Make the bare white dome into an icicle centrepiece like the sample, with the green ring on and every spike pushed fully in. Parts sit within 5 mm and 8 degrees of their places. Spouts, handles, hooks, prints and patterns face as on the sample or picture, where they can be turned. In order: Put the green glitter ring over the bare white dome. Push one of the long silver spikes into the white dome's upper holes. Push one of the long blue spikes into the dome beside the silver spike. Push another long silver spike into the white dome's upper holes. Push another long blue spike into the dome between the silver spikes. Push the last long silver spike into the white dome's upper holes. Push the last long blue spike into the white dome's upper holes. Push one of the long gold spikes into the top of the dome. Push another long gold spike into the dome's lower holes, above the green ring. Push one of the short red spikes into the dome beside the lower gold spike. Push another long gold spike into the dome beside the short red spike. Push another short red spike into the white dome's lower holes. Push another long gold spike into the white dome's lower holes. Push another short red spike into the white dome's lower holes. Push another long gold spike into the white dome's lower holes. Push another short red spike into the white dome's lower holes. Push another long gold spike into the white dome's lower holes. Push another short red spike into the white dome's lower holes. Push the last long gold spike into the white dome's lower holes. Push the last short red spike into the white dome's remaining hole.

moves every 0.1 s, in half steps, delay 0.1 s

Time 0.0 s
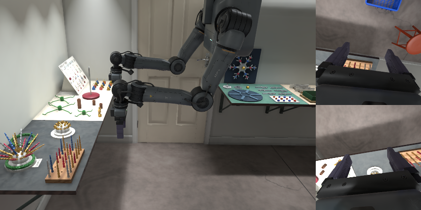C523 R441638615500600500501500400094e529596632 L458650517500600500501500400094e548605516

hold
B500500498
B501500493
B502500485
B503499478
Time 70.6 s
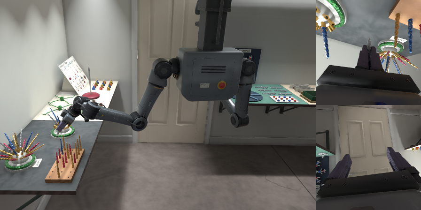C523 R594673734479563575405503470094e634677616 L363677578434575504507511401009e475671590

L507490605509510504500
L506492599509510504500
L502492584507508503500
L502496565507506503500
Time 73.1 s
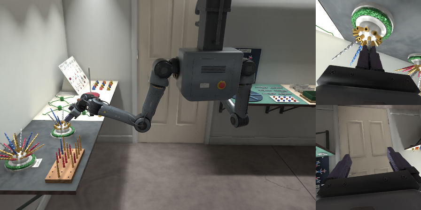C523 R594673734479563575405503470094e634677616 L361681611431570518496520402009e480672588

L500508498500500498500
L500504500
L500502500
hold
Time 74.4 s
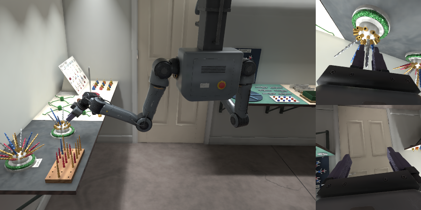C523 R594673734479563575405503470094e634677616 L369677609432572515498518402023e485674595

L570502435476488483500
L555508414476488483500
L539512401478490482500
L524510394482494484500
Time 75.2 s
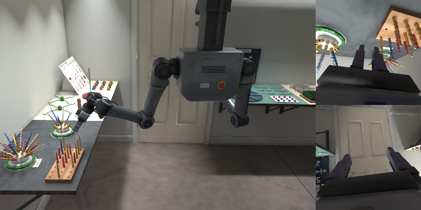C523 R594673734478563575405503470094e633677616 L384680570449585488509491401023e479672602

L473518406504504491500e436472478
L463530424510508492500
L457540446512510491500
L461546474511508493500
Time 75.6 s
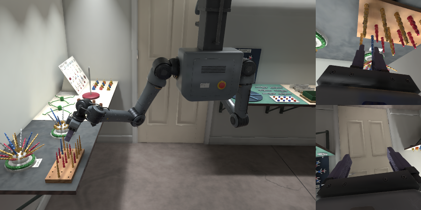C523 R594673734478563575405503470094e633677616 L377685552455589495504496400023e465666596

L470546492505504497500
L482540502502502498500
L490530502500500498500
L494516501
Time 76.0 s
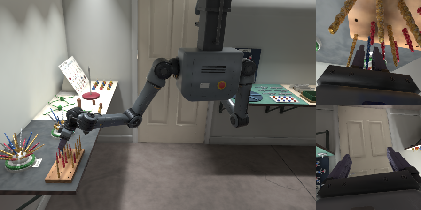C523 R594673734479563575405503470094e634677616 L371694550458591500500500400023e466666587

hold
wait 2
L500500500500500500477
hold
hold
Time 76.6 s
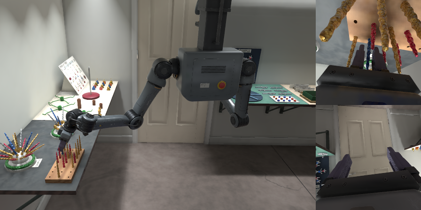C523 R594673734479563575405503470094e634677616 L371695550458591500501500400023e467666587

hold
hold
hold
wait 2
L500484500
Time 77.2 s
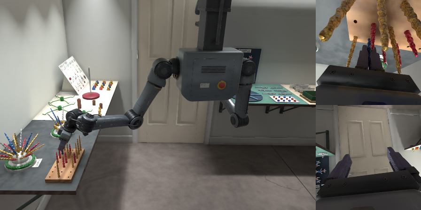C523 R594673734479563575405503470094e634677616 L371695550458591500501500400010e467666587

L498466500
L493444504497502505500
L488426511494506510500
L478418530492508518500
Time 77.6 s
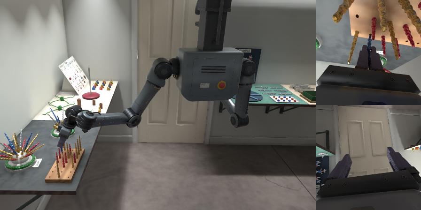C523 R594673734479563575405503470094e634677616 L370686551455589499499498400010e461664593

L466422549491510525500
L464434567490510527500
L464446580491510525500
L473462590493510522500
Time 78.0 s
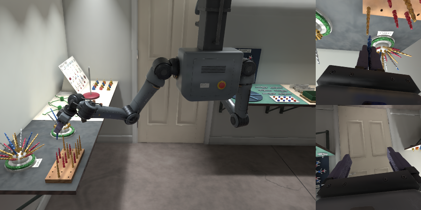C523 R594673734479563575405503470094e634677616 L363670563440580496493490401010e464665595

L479472597492508520500
L488482601493506516500e544514433
L494490602492506512500
L500498600492506510500
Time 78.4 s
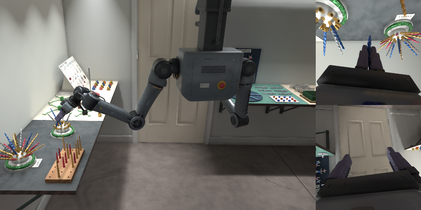C523 R594673734479563575405503470094e634677616 L359665582431572495490484402010e471668586

L504504602491506506500
L508510601489506505500
L510514598486506503500
L510522590486506501500
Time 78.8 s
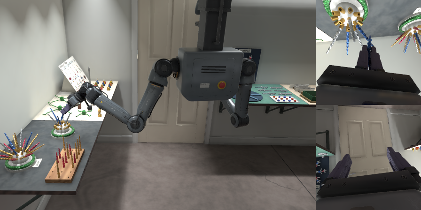C523 R594673734479563575405503470094e634677616 L361666607426567492487475404010e469662566

L510526582484504500500
L509528568486504501500
L505526548488504501500
L497526525492504500500
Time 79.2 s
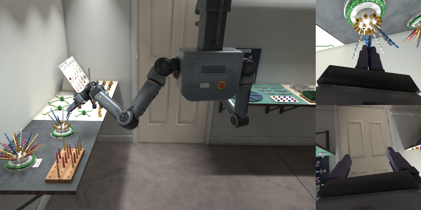C523 R594673734479563575405503470094e634677616 L363671623425565487484464408010e458652561

L494522510
L496512501
hold
hold
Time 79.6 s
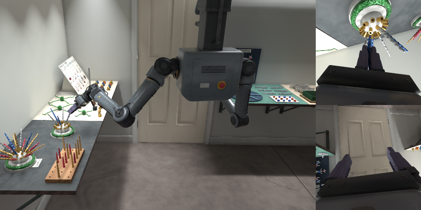C523 R594673734479563575405503470094e634677616 L362675625425565486483462409010e457650561

L500500500
L500502498
L497508497
L495514495
L493514495
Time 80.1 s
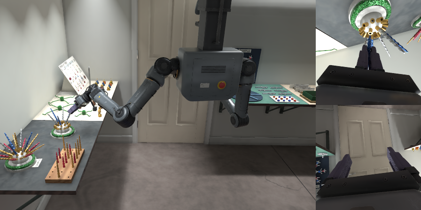C523 R594673734479563575405503470094e634677616 L362676625425565486483462409010e456650560

L495512495
L497508497
L497510497498500498500
L494518493
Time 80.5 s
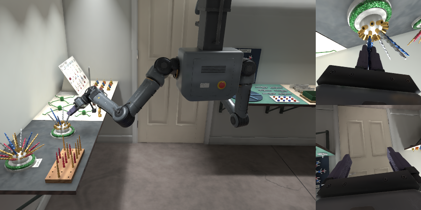C523 R594673734478563575405503470094e634677616 L361678624425565486483462409010e456649560

L492524490
L496524491
L498520492502500498500
hold
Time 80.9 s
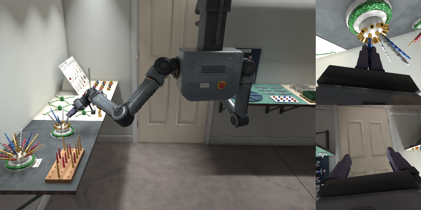C523 R594673734478563575405503470094e634677616 L360681623425565486483461410010e456648559

hold
hold
L501508496500498498513
L500504498
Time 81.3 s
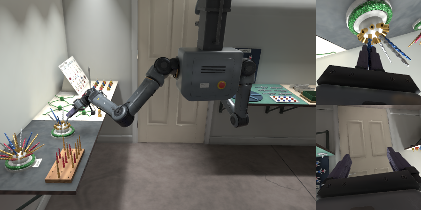C523 R594673734478563575405503470094e634677616 L360681623425565487483461409010e456648559

L500502498
L500502498500500500500
hold
L500500500
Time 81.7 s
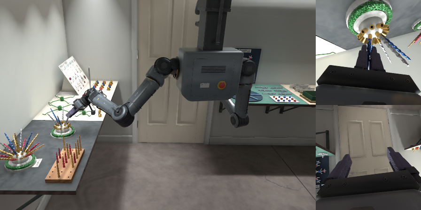C523 R594673734479563575405503470094e634677616 L360682623425565486483461409023e455648559

hold
hold
hold
hold
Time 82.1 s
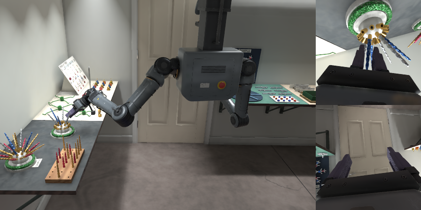C523 R594673734479563575405503470094e634677616 L360681623425565486483461409023e455648559

L513490501
L529478502502498500500
L546470494505490497500
L559464479511482495500
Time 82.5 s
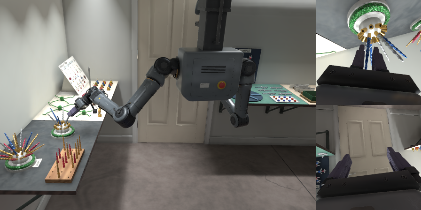C523 R594673734479563575405503470094e634677616 L365677622426566485486463408023e459651559

L561464452516474497500
L559470425518472498500
L551476409518472500500e583542496
L544482402516474500500e583540506
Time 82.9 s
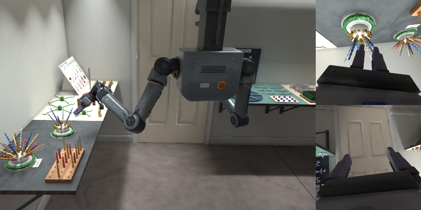C523 R594673734478563575405503470094e634677616 L378670608431570480504476403023e476661558

L535486398514476499500e582538517
L528488395512480499500
L525490394512482499500
L523494392510482498500
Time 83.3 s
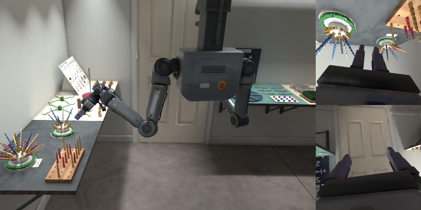C523 R594673734479563575405503470094e634677616 L384668588435572478517485403023e489668563

L519498393510482498500
L513498393510484498500
L511502391509484496500
L511504391507484496500
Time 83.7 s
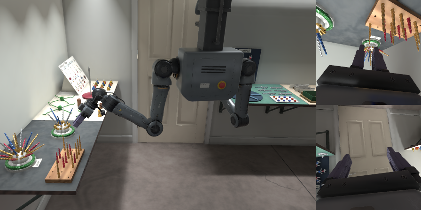C523 R594673734479563575405503470094e634677616 L388668562440576476530494405023e495675586

L508506390507486494500
L506508390507488494500
L503512393508488492500
L503516393508488490500
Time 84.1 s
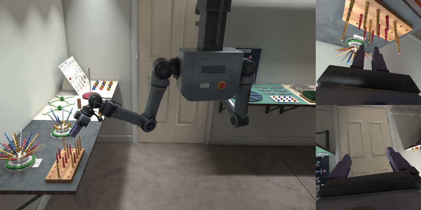C523 R594673734478563575405503470094e633677616 L390671538446581476539498408023e483673594

L500520391508488490500
L497526394508488488500
L494536401507488486500
L490546408507488486500
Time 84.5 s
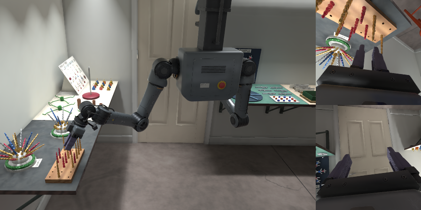C523 R594673734478563575405503470094e633677616 L389677515456587477546500411023e473669583

L483558424508492488500
L477564444507494492500
L474558467501496496500
L477548480
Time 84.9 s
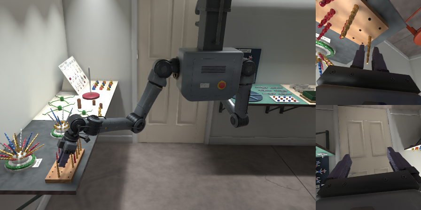C523 R594673734478563575405503470094e633677616 L386689503463591479551501414023e470665573

L481534490
L487520495
hold
L498502500
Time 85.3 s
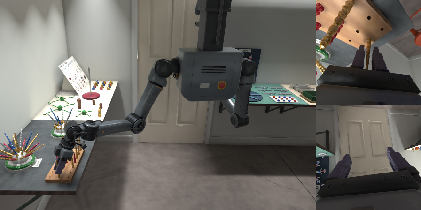C523 R594673734478563575405503470094e634677616 L382695501464591478551500414023e470664569

hold
hold
L500500500500500500477
hold
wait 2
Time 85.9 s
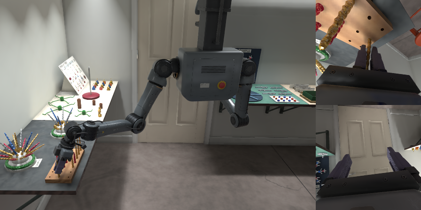C523 R594673734479563575405503470094e634677616 L382695501464591478551500414010e470664569

hold
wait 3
L500482500
L499464504
L490448521500500502500
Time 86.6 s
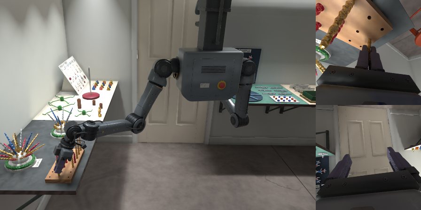C523 R594673734479563575405503470094e634677616 L382693501463590478551500414010e470663569

L481438543499500506500
L474438569498498509500
L472444586498498509500
L474452594498500509500
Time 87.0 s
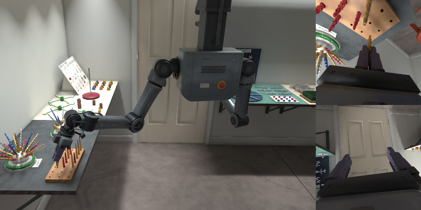C523 R594673734479563575405503470094e634677616 L379681510460589477551501414010e469664573

L474458596498502509500
L475466598498504509500
L476470602499504506500
L476476604499504504500
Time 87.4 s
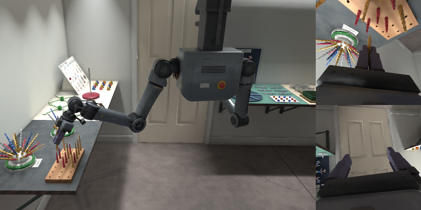C523 R594673734479563575405503470094e634677616 L373671534453585476550503414010e472667579

L476480604499504504500
L476484606500506502500
L477488608500506500500
L477492608500506500500e485494505
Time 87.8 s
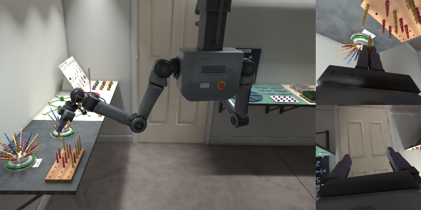C523 R594673734479563575405503470094e634677616 L368667557451584477547503412010e472667578

L476496606500508498500
L473498607501510496500
L471502607503510495500
L468504605503512495500
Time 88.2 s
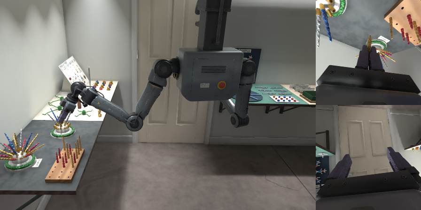C523 R594673734479563575405503470094e634677616 L363666581451585479542502409010e466665581

L468506604503512493500
L465508600502512491500
L463510592502512489500
L466510577502512489500
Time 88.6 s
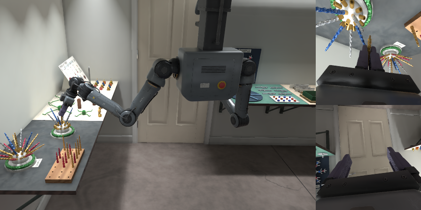C523 R594673734479563575405503470094e634677616 L356668603455588484534501406010e456660589

L472510559503510493500
L482514537501508496500
L490516521502506498500
L494510510
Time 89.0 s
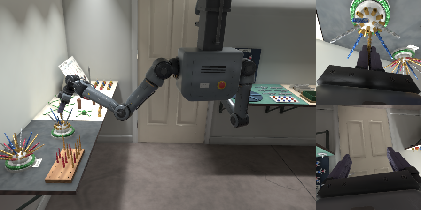C523 R594673734479563575405503470094e634677616 L351670615459590488528500404010e452657595

L498504502500502500500
hold
hold
L500508498
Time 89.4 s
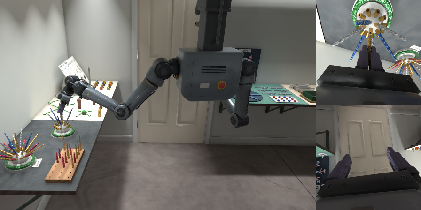C523 R594673734479563575405503470094e634677616 L350671616459590489526500404010e452657595

L500516498
L500518498
L500516500
L502512500
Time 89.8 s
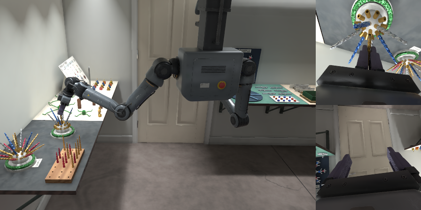C523 R594673734479563575405503470094e634677616 L350674615459590489526500404010e453658595

L502512500
L502520500500500498500
L502528500
L504528499
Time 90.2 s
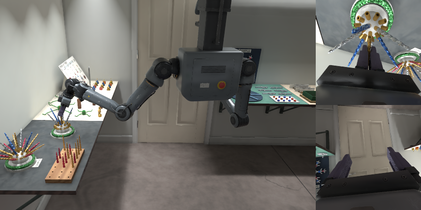C523 R594673734478563575405503470094e634677616 L350677615459590489527500404010e454658594

L506522499
L506516499500500498500
hold
hold
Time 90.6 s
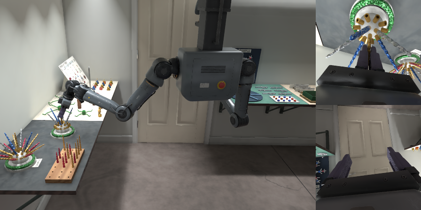C523 R594673734478563575405503470094e634677616 L350678615459590489526500404010e454659594

L504510499
L504504499
L516502498500500500500
L537502500
L566502500
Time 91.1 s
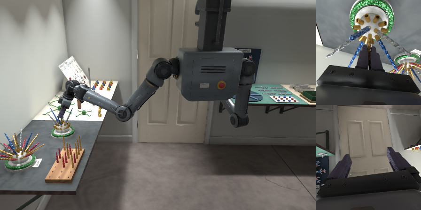C523 R594673734478563575405503470094e634677616 L352678615458590489526501404010e457661593

L586502501
L595502501
L595502501
L580502501
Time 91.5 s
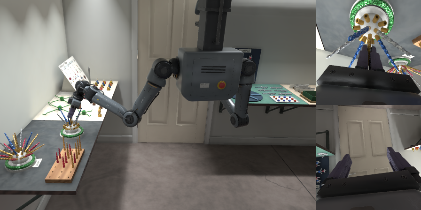C523 R594673734479563575405503470094e634677616 L370678615458590489526500404010e470668589

L564502500
L545502500
L533502501e521508501
L518502500
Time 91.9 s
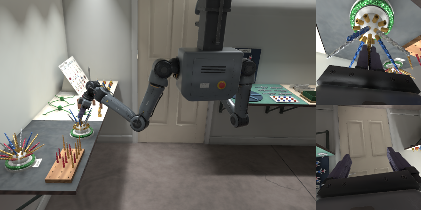C523 R594673734478563575405503470094e634677616 L382678615458590489526501404010e478671586

L508502500500500498513
hold
hold
hold
hold
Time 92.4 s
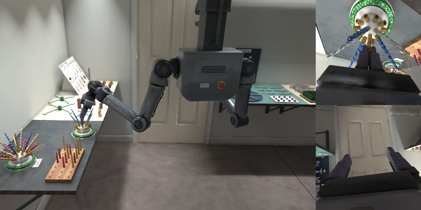C523 R594673734478563575405503470094e634677616 L383678615458590489526500404010e479671586

hold
hold
hold
hold
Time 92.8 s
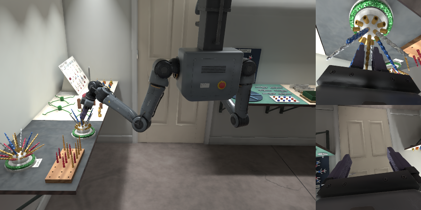C523 R594673734479563575405503470094e634677616 L384679615458590489526500404023e479672586

L498500500
hold
hold
hold
L507486503
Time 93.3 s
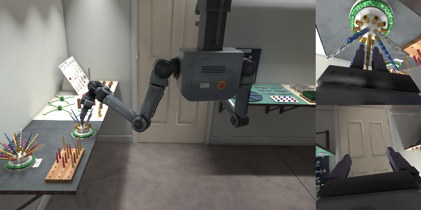C523 R594673734479563575405503470094e634677616 L384679615459590489526500404023e478671587

L516472507
L525454519500504502500
L531444536499508506500
L532442560499514513500
